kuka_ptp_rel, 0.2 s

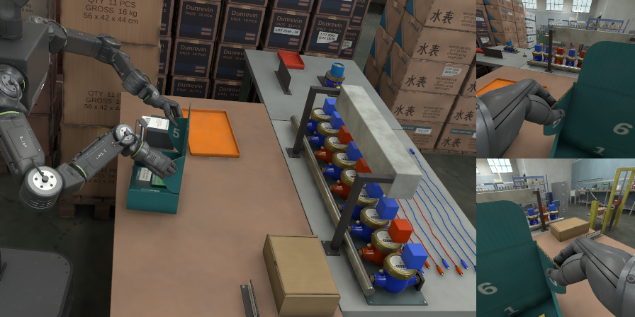R joints 48 52 -60 121 18 -68 122, 564 -156 1034, 45 55 -70, 77 -63 0, 2, tips 16 34 103, 16 51 107, 3 47 106, -10 39 101, -23 40 91. L joints 59 47 -74 118 17 -69 129, 568 105 1034, 43 -57 -71, -80 -60 0, 1, tips 15 -36 104, 13 -52 106, 2 -48 105, -10 -41 101, -23 -40 91. Torso joints 792. Base. Camera 526 -1578 2053, 14 82 -55, 98 -5 18

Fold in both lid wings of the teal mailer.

R: PTP_REL {A1 -0.83, A2 7.92, A3 -0.03, A4 -2.33, A5 9.14, A6 17.72, A7 -8.88}
R: GRIP(10.1)
R: SET_thumb({thumb_x 0.6, thumb_y -4.2, thumb_z 0.0})
R: SET_index({index_x -0.7, index_y 4.8, index_z -1.1})
R: SET_middle({middle_x -0.1, middle_y 3.9, middle_z -0.2})
R: SET_ring({ring_x -0.1, ring_y 4.6, ring_z 0.3})
R: SET_little({little_x 0.1, little_y 3.0, little_z -0.1})
L: PTP_REL {A1 -0.05, A2 8.09, A3 -0.52, A4 -1.33, A5 6.83, A6 17.67, A7 -9.10}
L: GRIP(9.0)
L: SET_thumb({thumb_x -0.2, thumb_y 4.1, thumb_z 0.1})
L: SET_index({index_x -0.4, index_y -3.8, index_z -0.1})
L: SET_middle({middle_x -0.1, middle_y -4.1, middle_z 0.1})
L: SET_ring({ring_x -0.1, ring_y -3.8, ring_z 0.4})
L: SET_little({little_x -0.9, little_y -3.0, little_z -0.1})
